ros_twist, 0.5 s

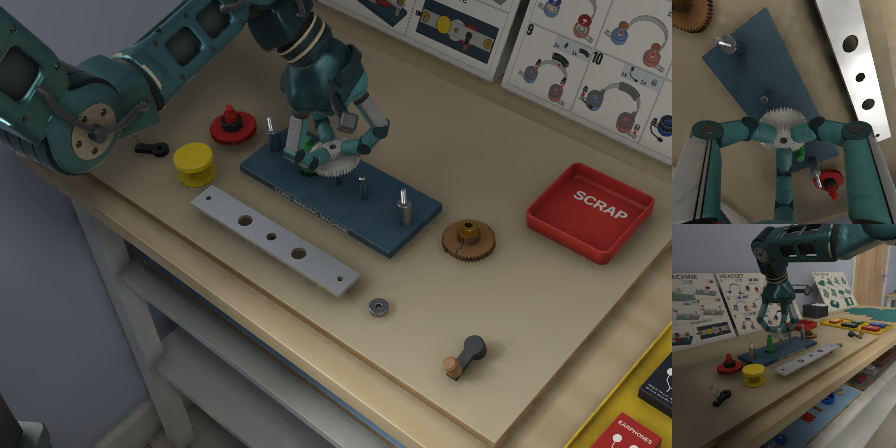R 429 -255 80, 0 0 -100, 7 100 0, 19, tips 0 -19 135, 15 9 136, -15 8 136. Base. Camera -441 -454 894, 67 16 -72, 13 -99 -9

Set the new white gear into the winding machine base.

twist: {linear: {x: 0.000, y: 0.000, z: -0.011}, angular: {x: 0.00, y: 0.00, z: 0.00}}
gripper: {position: 0.004}
thumb: {thumb_x: 0.000, thumb_y: 0.000, thumb_z: 0.000}
index: {index_x: 0.000, index_y: 0.000, index_z: 0.000}
middle: {middle_x: 0.000, middle_y: 0.000, middle_z: 0.000}
cmd_vel: {linear: {x: 0.000, y: 0.000}, angular: {z: 0.000}}
